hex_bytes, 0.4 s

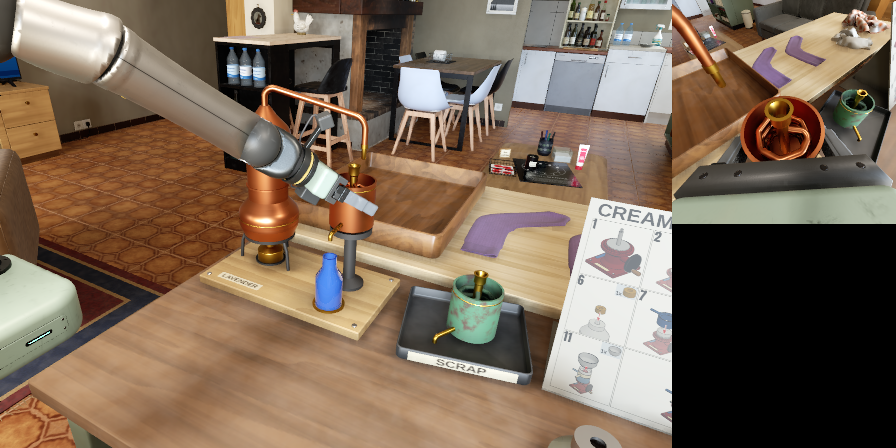R 49 317 772, 76 55 35, 42 0 -91, 83. Base. Camera 499, 1 43 90, 100 -3 0

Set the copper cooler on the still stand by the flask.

7D9804817800800800568800800800
